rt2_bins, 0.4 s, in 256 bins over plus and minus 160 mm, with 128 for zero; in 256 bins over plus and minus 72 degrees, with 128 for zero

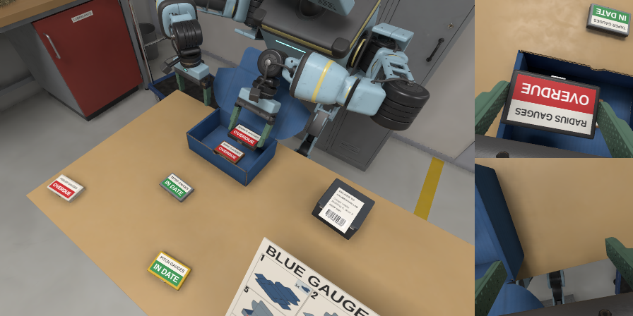R 503 -191 130, 1 -1 -100, 0 -100 1, 110. L 549 67 144, 51 1 -86, 0 -100 0, 95. Base. Camera 993 371 712, -50 -37 -79, -62 78 3

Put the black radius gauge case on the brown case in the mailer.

0 128 128 128 128 128 128 0 129 113 121 128 128 128 57 128 128 128
